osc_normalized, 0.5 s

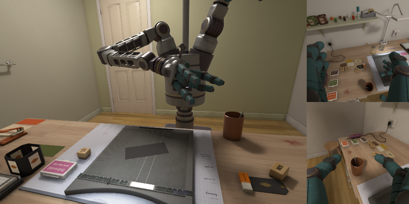R 695 203 977, 30 91 -27, 95 -31 2, 110, tips 0 -70 233, 37 164 207, 0 68 235, -37 161 210. L 715 355 1291, 93 -5 -37, -8 -99 -8, 202, tips 0 120 232, 37 -117 234, 0 -117 234, -37 -117 234. Camera 1368 178 1120, -90 -31 -31, -31 95 -5

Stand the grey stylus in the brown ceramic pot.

[-0.002, -0.015, 0.006, 0.000, 0.000, -0.001, -0.74, 0.000, -0.181, 0.006, 0.000, 0.000, 0.000, 0.000, 0.177, 0.004, 0.000, 0.000, 0.000, 0.001, -0.003, 0.000, 0.000, 0.000, -0.001, -1.00, 0.000, 0.000, 0.000, 0.000, 0.000, 0.000, 0.000, 0.000, 0.000, 0.000, 0.000, 0.000]
